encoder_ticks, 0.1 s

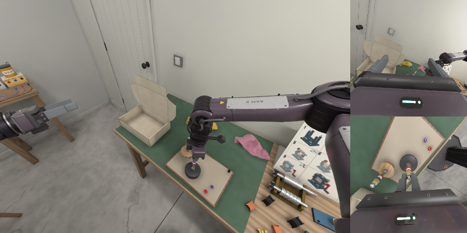R joints 99 28 -113 101 -71 4 75, 458 -102 983, 0 -1 -100, -100 5 0, 12. L joints -8 48 44 115 -64 25 -99, 490 329 1270, 69 -72 -7, -65 -66 37, 110. Torso joints 823. Base. Camera 137 0 1539, 73 -2 -68, -3 -100 0
3179,2364,767,3199,1243,2099,2905,12,1956,2590,2549,3355,1316,2334,920,110,823,0,0,2048

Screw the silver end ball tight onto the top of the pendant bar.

3174,2363,768,3197,1242,2098,3212,9,1957,2590,2549,3355,1316,2334,921,110,822,0,0,2048
